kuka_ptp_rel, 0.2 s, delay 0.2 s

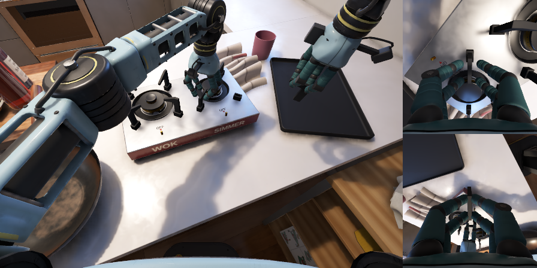R joints 111 60 -92 106 -76 93 69, 473 -238 235, 12 11 -99, -92 38 -7, 1, tips 18 -9 130, 19 8 130, -19 8 130, -19 -9 130. L joints 90 -8 -84 33 -94 96 108, 575 -6 118, -5 3 -100, 40 91 1, 21, tips 19 19 131, 19 -19 131, -19 -19 131, -19 18 131. Torso joints 750. Base. Head 0 55. Camera 127 -2 524, 57 0 -82, 0 -100 0

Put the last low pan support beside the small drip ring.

R: PTP_REL {A1 0.00, A2 -0.07, A3 -0.01, A4 -0.04, A5 0.00, A6 0.00, A7 0.02}
R: GRIP(0.0)
L: PTP_REL {A1 1.23, A2 2.66, A3 0.28, A4 4.76, A5 0.34, A6 0.74, A7 -12.24}
L: GRIP(23.1)
